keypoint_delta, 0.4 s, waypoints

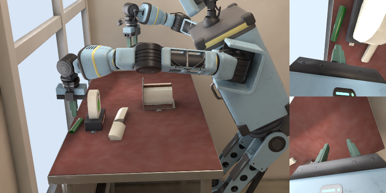R -89 490 2118, -1 100 -1, 42 1 91, 56. L -307 585 1446, -3 99 15, 100 3 -6, 0. Base. Camera 1556, -2 34 94, 100 5 0

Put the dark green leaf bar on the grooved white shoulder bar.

R500500500 L490518509556502486453502489 B500500500
